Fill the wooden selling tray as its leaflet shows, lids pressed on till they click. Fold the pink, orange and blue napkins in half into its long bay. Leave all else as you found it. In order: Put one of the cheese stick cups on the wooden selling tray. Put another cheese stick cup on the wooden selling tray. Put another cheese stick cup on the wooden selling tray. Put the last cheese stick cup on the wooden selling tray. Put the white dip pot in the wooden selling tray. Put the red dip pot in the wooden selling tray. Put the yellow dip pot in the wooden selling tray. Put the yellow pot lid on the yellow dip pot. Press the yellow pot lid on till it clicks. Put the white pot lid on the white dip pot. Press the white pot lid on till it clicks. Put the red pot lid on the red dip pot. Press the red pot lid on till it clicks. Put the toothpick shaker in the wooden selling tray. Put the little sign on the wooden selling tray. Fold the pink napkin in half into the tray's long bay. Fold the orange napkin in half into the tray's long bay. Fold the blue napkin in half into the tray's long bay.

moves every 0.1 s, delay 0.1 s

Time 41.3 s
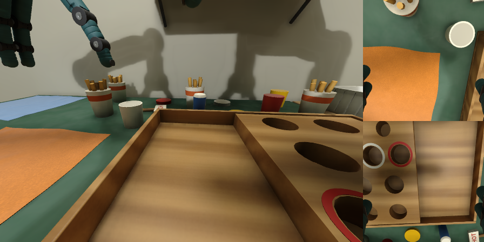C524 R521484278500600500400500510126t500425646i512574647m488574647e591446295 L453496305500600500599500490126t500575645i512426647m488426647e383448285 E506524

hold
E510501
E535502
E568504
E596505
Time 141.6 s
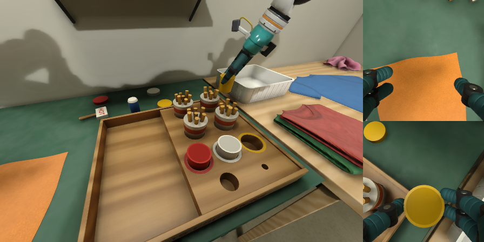C540 R542541353462590521547499588041t500470645i512528647m488529647e613455292 L405532289497599517600501507077t500548645i512454646m488454646e373470213 E480540

R513496473500486500500e516493485
R512498472499487500500e514493486
R512500470499488500500e514494485
R511501467500488500500
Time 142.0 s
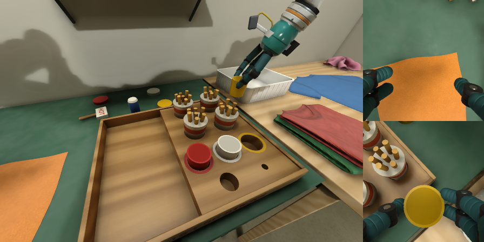C540 R547540340458590512528500596041t500470645i512528647m488529647e620453286 L405532289497599517600501507077t500548645i512454646m488454646e373470213 E480540

R510501466500488500500
R510502465499488500500
R509501466500488500500
R507502467500489500500
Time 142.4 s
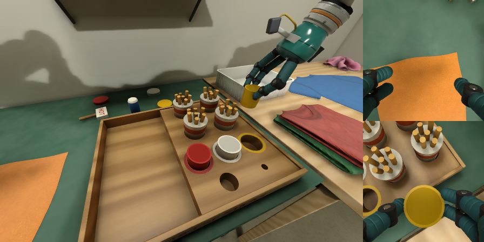C540 R551540327457590506513500599041t500470645i512528647m488529647e624451280 L405532289497599517600501507077t500548645i512454646m488454646e373470213 E480540

R503502468499491500500
R498503467499493500500
R491505467500495500500
R485507468500496500500
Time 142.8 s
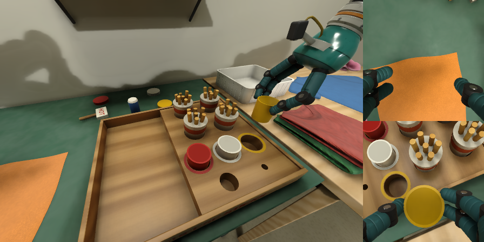C540 R552541311457590499498500600041t500470645i512528647m488529647e628450274 L405532289497599517600501507077t500548645i512454646m488454646e373470213 E480540

R483508475499497500500
R484509483499498500500
R488508490
R492506495500499500500
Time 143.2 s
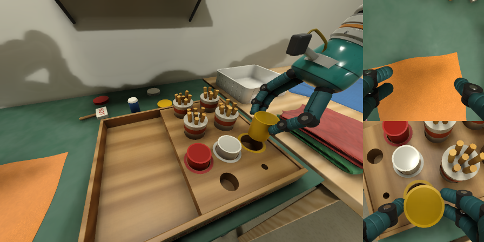C540 R546545302457590497494500600041t500470645i512528647m488529647e627452276 L405532289497599517600501507077t500548645i512454646m488454646e373470213 E480540

R496504498
hold
hold
hold
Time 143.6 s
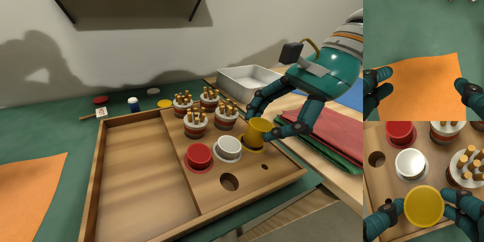C540 R543546300457590497494500600041t500470645i512528647m488529647e626453278 L405532289497599517600501507077t500548645i512454646m488454646e373470213 E480540

R500501500
R500503500
R500507500
R500509500e498501504
R500510500e497501505
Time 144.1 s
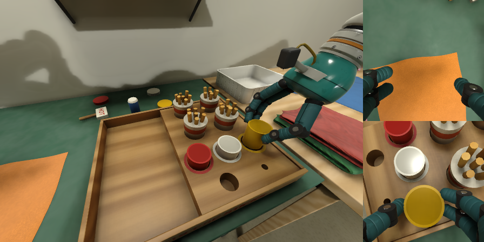C540 R543549300457590497494501600041t500470645i512528647m488529647e626454279 L405532289497599517600501507077t500548645i512454646m488454646e373470213 E480540

R500511500
R500511500
R500510500
R501508500
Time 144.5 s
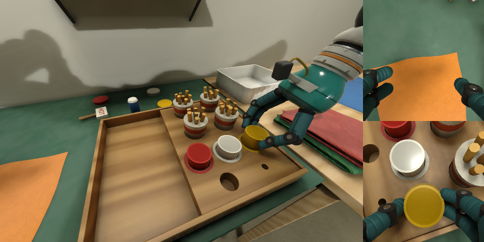C540 R543553300457590497493500600041t500470645i512528647m488529647e624455281 L405532289497599517600501507077t500548645i512454646m488454646e373470213 E480540

R501505500
hold
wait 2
R500501500t500503499i500497499m500497499
Rt500499500i500500501m500500501
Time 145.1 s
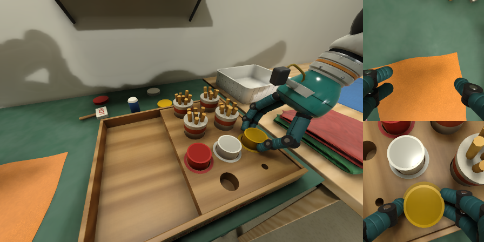C540 R543555301457590497494500600043t500469645i512529647m488529647e624456281 L405532289497599517600501507077t500548645i512454646m488454646e373470213 E480540

Rt500498500i500502500m500502500
Rt500498500i500503500m500503500
Rt500497500i500504500m500505500
Rt500492500i500508500m500509500
Rt500493500i500508500m500511500
Rm500511500
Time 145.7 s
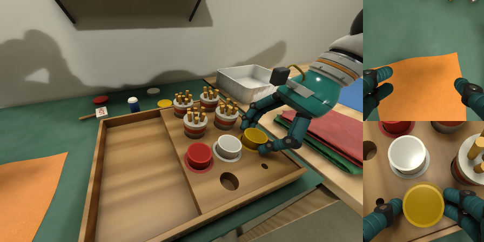C540 R544555300457590497494500600056t500462645i512535647m488534646e624457282 L405532289497599517600501507077t500548645i512454646m488454646e373470213 E480540

Rm500509500
Rm500507500
hold
hold
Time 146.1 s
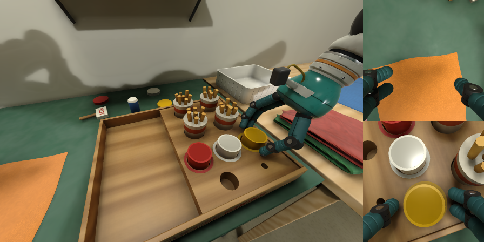C540 R544555300457590497494500600062t500460645i512538647m488542646e624457281 L405532289497599517600501507077t500548645i512454646m488454646e373470213 E480540

Rm500501501
Rm500500501
Rm500499501
R500498500m500498501
R502495500m500498500
R504487500t500498500i500502500
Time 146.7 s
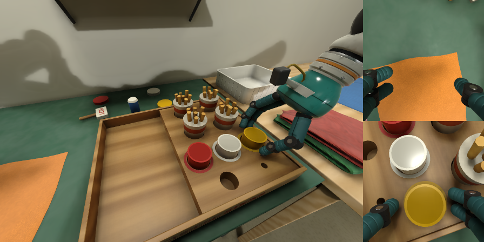C540 R544555300457590497494500600063t500460645i512538647m488542647e624456281 L405532289497599517600501507077t500548645i512454646m488454646e373470213 E480540

R506478500
R506469503t500496500i500504500m500502500
R505462506
R501465509500503500500t500497500i500504500m500503500
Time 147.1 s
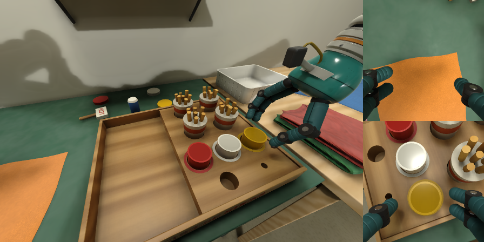C540 R546546301457590497494500600065t500459645i512540647m488541647e627451276 L405532289497599517600501507077t500548645i512454646m488454646e373470213 E480540

R496477510500507500500t500498500
R491487513500511499500t500498500m500502500
R485491517500513499500t500498500
R480493521500514499500t500498500i500502500m500502500
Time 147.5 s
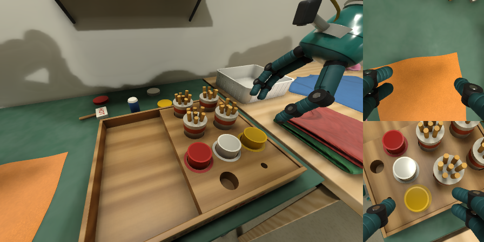C540 R545535306457590501503500600071t500456645i512544647m488543647e628448274 L405532289497599517600501507077t500548645i512454646m488454646e373470213 E480540

R476494524500515499500
R474496526500515499500m500502500e478502526
R472497527500515499500t500499500
R471497527500515499500t500499500i500501500
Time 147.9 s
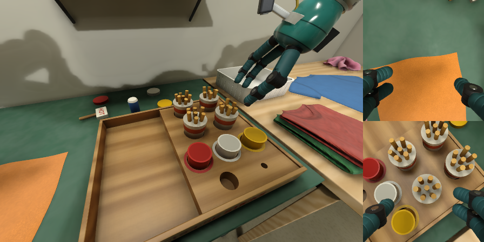C540 R533532318461591512528500596074t500454645i512545647m488545647e618449286 L405532289497599517600502507077t500548645i512454646m488454646e373469213 E480540

R472499525500514499500
R471500524500513499500t500499500i500501500m500501500
R469501524500512500500
R466502524501511500500
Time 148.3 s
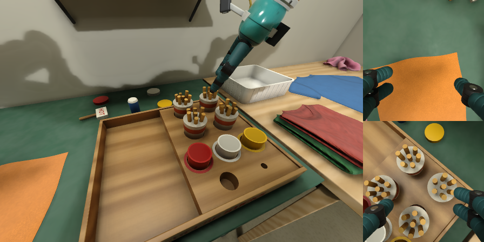C540 R523532327464592518545500589075t500453645i512546647m488546647e609452294 L405532289497599517600502507077t500548645i512454646m488454646e373470213 E480540

R465504524501511500500
R465506523500511500500t500499500i500501500m500501500e462507520
R465507522500511500500
R467509520500509499500
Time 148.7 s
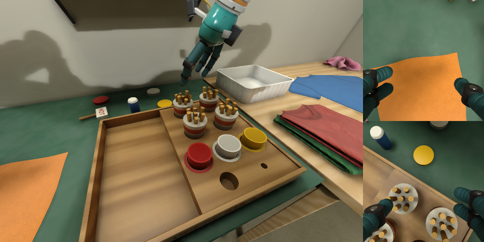C540 R508533338468592524559500581076t500453645i512546647m488546647e594456304 L405532289497599517600502507077t500548645i512454646m488454646e373470213 E480540

R471511519499507498500
R475519517498505497500
R477529516496502495500
R481534514494500493500
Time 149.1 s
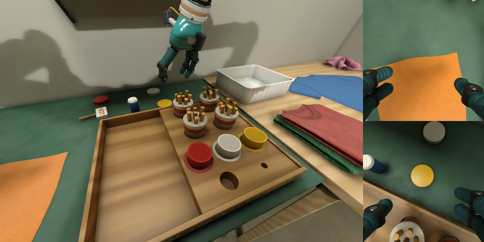C540 R494541347474594524568500573077t500452645i512546647m488547647e573463310 L405532289497599517600502507077t500548645i512454646m488454646e373470213 E480540

R485532513493499492500
R488527511493498492500
R491522508493498492500
R495516505495498493500
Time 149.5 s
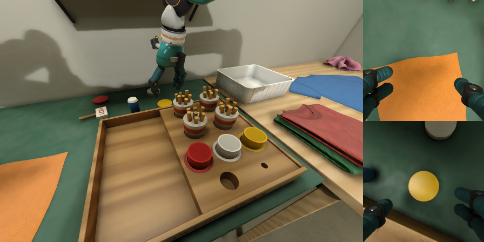C540 R489553352484598514567500575077t500452645i512546647m488547647e560470311 L405532289497599517600502507077t500548645i512454646m488454646e373470213 E480540

R497510503497499495500
R499505502
R500502500499500499500
hold
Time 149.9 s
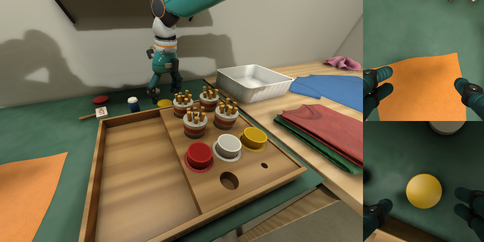C540 R487558353491599508565500576077t500452645i512546647m488547647e551475309 L405532289497599517600501507077t500548645i512454646m488454646e373470213 E480540

R500500500
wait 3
R500500501
R500500502
R500500501
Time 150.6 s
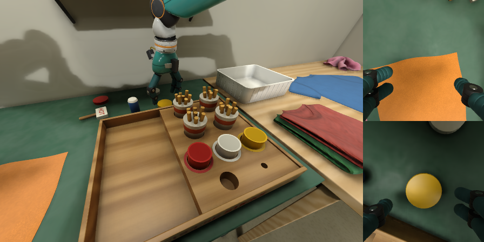C540 R487558353492599507565500576077t500452645i512546647m488547647e550475309 L405532289497599517600501507077t500548645i512454646m488454646e373470213 E480540

hold
hold
R500501500
R500503501500500499500t500501500i500499500
R499506501i500500499m500499500
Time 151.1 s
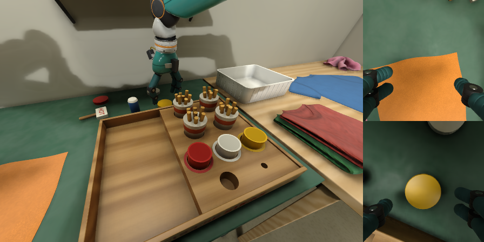C540 R487558353492599507565500576077t500452645i512546647m488547647e550475309 L405532289497599517600501507077t500548645i512454646m488454646e373470213 E480540

R498508501499500498500i500499500m500500499
R498510502498500498500t500504500i500497500m500497500
R498510503498500498500t500501500i500499500m500499500
R498509503498500498500t500504500i500496500m500497500
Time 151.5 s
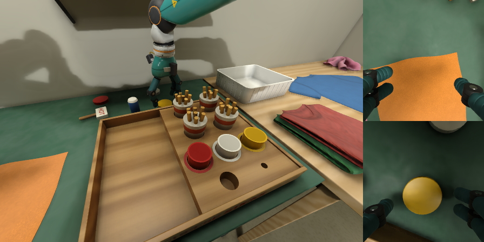C540 R487562354494600505565500576074t500454645i512545647m488545646e546478308 L405532289497599517600501507077t500548645i512454646m488454646e373470213 E480540

R497508502499500498500t500499500i500501500m500501500
R498506501499500499500i500501500m500501500
R499504501m500501500
hold
